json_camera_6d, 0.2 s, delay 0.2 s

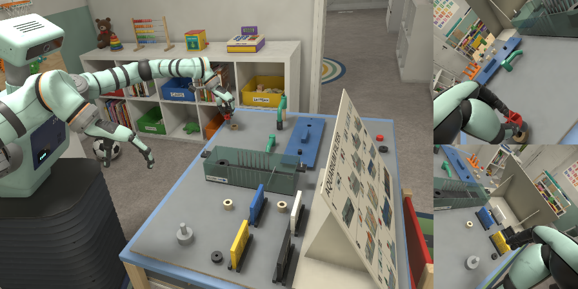R -192 39 667, 11 84 52, 99 -5 -14, 81, tips 13 -10 103, 18 89 104, 3 90 105. L 39 -113 1175, 12 85 52, -88 -15 45, 3, tips 13 -30 104, 13 -54 105, 6 -37 56. Base. Camera 1364, -11 -84 -52
{"right": {"position": [-0.192, 0.039, 0.667], "rotation": [0.090, -0.533, 0.841, 0.989, -0.050, -0.137], "gripper": 0.081, "thumb": [0.013, -0.010, 0.103], "index": [0.018, 0.089, 0.104], "middle": [0.003, 0.090, 0.105]}, "left": {"position": [0.039, -0.113, 1.175], "rotation": [-0.459, 0.512, -0.726, -0.880, -0.152, 0.450], "gripper": 0.003, "thumb": [0.013, -0.030, 0.104], "index": [0.013, -0.054, 0.105], "middle": [0.006, -0.037, 0.056]}, "base": [0.000, 0.000, 0.000]}

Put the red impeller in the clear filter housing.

{"right": {"position": [-0.192, 0.039, 0.667], "rotation": [0.090, -0.533, 0.841, 0.989, -0.050, -0.137], "gripper": 0.081, "thumb": [0.013, -0.010, 0.103], "index": [0.018, 0.089, 0.104], "middle": [0.003, 0.090, 0.105]}, "left": {"position": [-0.054, -0.112, 1.110], "rotation": [-0.704, 0.442, -0.556, -0.700, -0.305, 0.646], "gripper": 0.000, "thumb": [0.014, -0.040, 0.101], "index": [0.014, -0.045, 0.102], "middle": [0.006, -0.038, 0.053]}, "base": [0.000, 0.000, 0.000]}
